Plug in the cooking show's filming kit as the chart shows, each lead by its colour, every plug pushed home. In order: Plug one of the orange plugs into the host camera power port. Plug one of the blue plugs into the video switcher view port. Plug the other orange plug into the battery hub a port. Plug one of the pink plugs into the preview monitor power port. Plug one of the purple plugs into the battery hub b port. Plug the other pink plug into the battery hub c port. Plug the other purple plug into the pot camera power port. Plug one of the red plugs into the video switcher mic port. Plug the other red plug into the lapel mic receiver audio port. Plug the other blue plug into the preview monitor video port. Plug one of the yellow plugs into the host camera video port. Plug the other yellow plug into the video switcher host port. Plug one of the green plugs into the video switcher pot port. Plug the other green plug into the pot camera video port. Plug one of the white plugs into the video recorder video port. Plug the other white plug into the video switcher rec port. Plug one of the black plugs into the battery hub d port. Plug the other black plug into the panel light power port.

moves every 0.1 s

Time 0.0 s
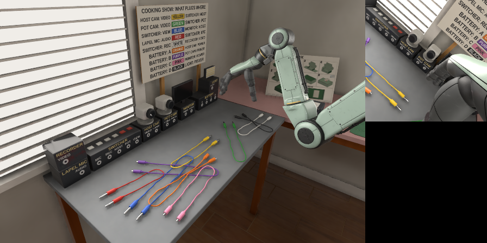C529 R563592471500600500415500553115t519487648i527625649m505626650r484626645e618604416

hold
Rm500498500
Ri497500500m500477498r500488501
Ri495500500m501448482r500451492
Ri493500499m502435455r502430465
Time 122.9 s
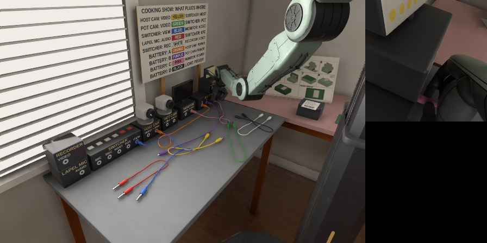C529 R556653590463593505561521576000t516543628i524568632m508555575r486552567e576588476

Ri500501500
R496500501
R500499500t500499499i500501499
R502493498t500497499i500502499
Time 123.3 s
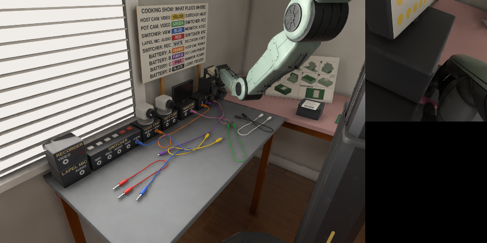C529 R555652590463593505561521577002t516541628i524570632m508555575r486552567e576588477

R503487497t502492502i499508499m500499504r500499504
R507480493501498500500t504493501i499510498m500499507r500497507
R510476486501495500500t505496501i500506499m500499507r500497509
R506480474501492500500t504500500i500501500m500500507r500498508
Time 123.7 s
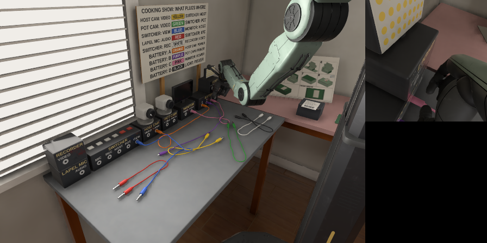C529 R559643585463593505557519580012t520534628i524578630m508553582r486548575e578592472

R499487463501490500500m500500507
R493493457500489499500t501501500m500499506r500500503
R488496453500488499500
R482499452501487500500r500500501
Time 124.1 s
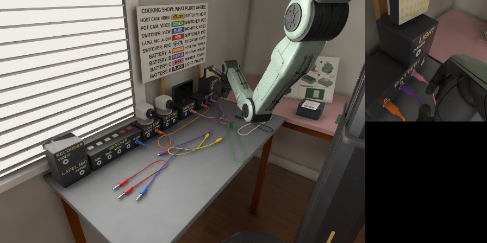C529 R555640566464593500543516589010t522535629i523577631m508552589r486548579e580603456

R478500452501487501500m500500501
R476499453501487501500
R475499454501486501500
R473500454501486501500
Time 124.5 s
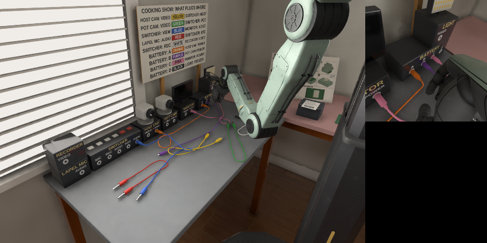C529 R545639545464593496525514596010t522536629i523577631m508552589r486548579e581610439

R472501455501487501500
R472501456501487501500
R472500456501486501500
R471500456501487501500
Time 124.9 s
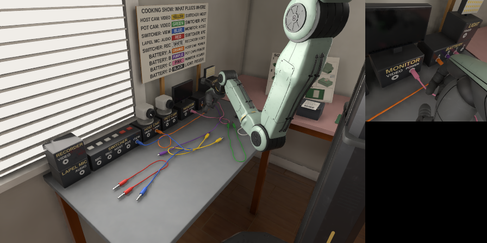C529 R533639525465593492506511599010t522536629i523577631m508552589r486548579e583614424

R471501456501487501500
R471501456501487501500
R471501456501487501500
R471501455501487502500
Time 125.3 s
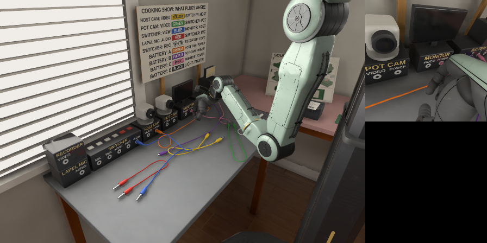C529 R520640505466593488486508599010t522536629i523577631m508552589r486548579e586616413

R471502456501487502500
R471502456501486502500
R472503456500486502500
R473504456500487502500
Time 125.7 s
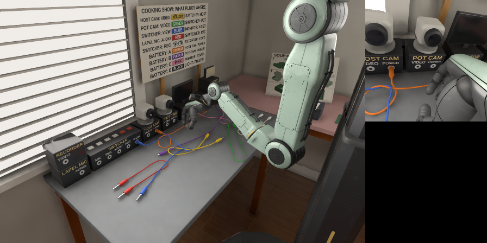C529 R508641485468593483467506594010t522536629i523577631m508552589r486548579e591616404

R473506455500487502500
R475508458500488502500
R478510464500489502500
R482510474500492502500
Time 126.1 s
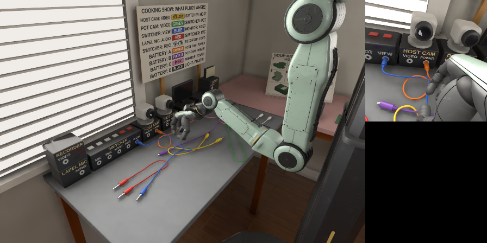C529 R498644467469593479451504587010t522536629i523577631m508552589r486548579e596615401

R486510484500495501500
R491507492500497501500
R496503497
hold
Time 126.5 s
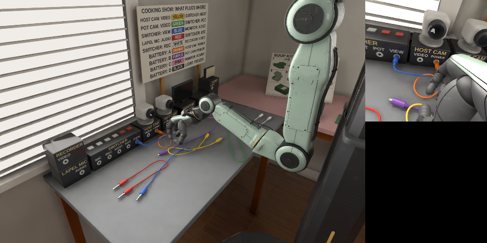C529 R495647464469593478448503585010t522536629i523577631m508552589r486548579e597615401

hold
R499501499
R493505495500499501500
R487510490501499501500
R482516487501498502500
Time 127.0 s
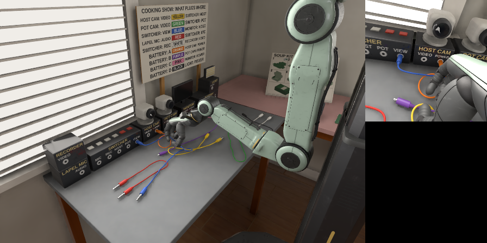C529 R492649462469592478447502585010t522536629i523577631m508552589r486548579e597615401

R480520487501498502500
R485519491
R492516495
R496512497500500501500
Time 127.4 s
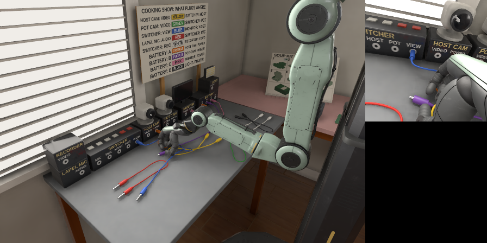C529 R485657458468592478446501584010t522536629i523577631m508552589r486548579e597615402

R498509498
hold
hold
R500501500
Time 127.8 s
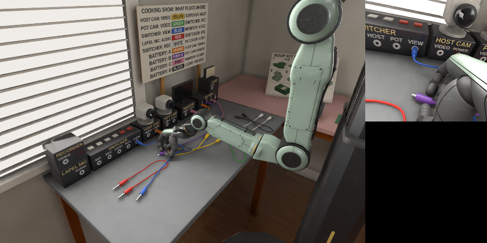C529 R485659457467592478446500584010t522536628i523577631m508552589r486548579e597615402

Rt500501501i500498500
Rt500504500i500495500
hold
Ri501495500
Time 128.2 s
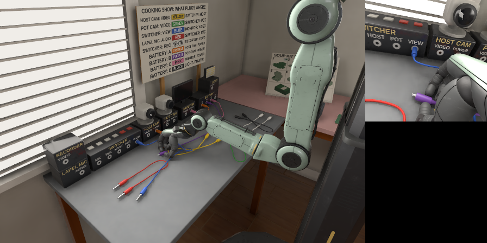C529 R485659457467592478446500584005t522539628i524573631m508552589r486548579e597615402

Rt500502500i501495500
Ri501495500
Rt500502500i501495500
Rt500503499i500496498
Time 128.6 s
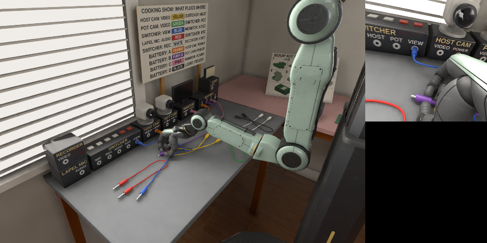C529 R485659457467592478446500584002t522540629i525568631m508552589r486548579e597615402

R500500500t501512495i502488493m500500497r500501497
R500495500t503521489i504480487m500499496r500500496
R500487500500502500500t503521489
R501478500499507499500t502517492i503484491m500500496r500500497
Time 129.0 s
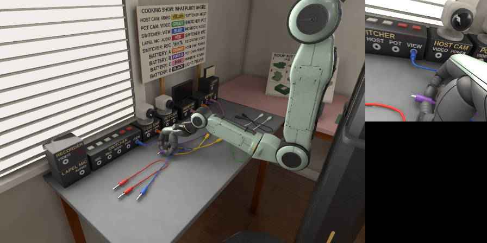C529 R485656457467592479448501586000t522541628i525567630m508552586r486548576e597615402

R503472502499511499500t501513494i502488494m500500496r500500497
R512475509498514499500i502487493m500500496r500500497
R522481517498516498500t502516492i503485491m500500496r500501497
R527487522498518497500t503518490i504483489m500500496r500501497
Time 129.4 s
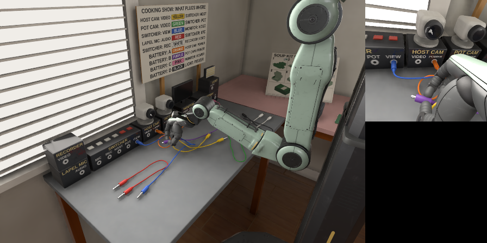C529 R492645463464592485469504595000t522541629i525567631m508552580r486549572e597615402

R529492523498519497500t503521488i504480487m500500496r500501497
R529495524499519497500t504523487i505478486m500501497r500501497
R527496526499519498500m500501498
R525497528499518498500m500502498r500501498
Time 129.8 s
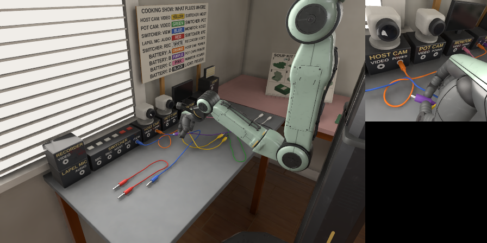C529 R504643474463593493498507600000t522541629i525566631m508553577r486550568e598615401

R523500530500519498500t503524487r500502499
R519501532500519499500
R514502535500519499500
R509502538500519500500
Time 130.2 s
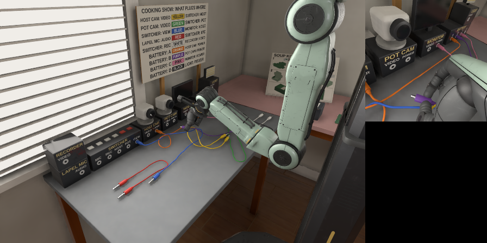C529 R511644489463593502527508596000t522542629i525566631m508554576r486552568e592616404

R506503538500519500500
R503506538500519500500
R500509537500519500500
R495515530499517500500
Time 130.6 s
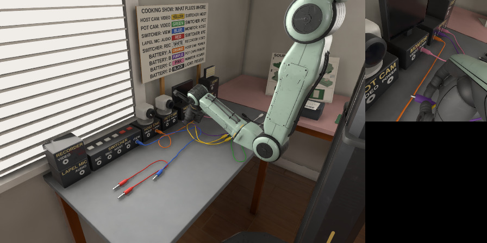C529 R512647506464593512553510585000t522542629i525566631m508554576r486552568e582615413

R490519521499514500500
R488517514500510500500
R489511509500506500500
R494505505
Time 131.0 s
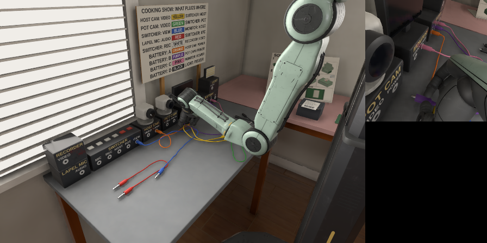C529 R507654512466593515563511577000t522542629i525566631m508554576r486552568e574614420

Rt503523487
Rt503519490i504482489m500500499r500500499
Rt502514493i503486492m500501498r500501498
R499500501t501512495i502488494m500500499r500500499
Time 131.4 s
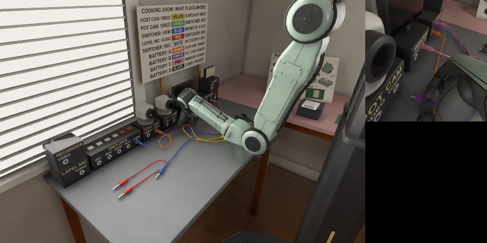C529 R507654512466593515563510577000t522541629i525566631m508555574r486553566e574614421

R492499507500503500500t502512494
R485498512500506500500m500499501
R486498511t502514493i503487492r500500501
R491499507500501500500t502513494i503488493
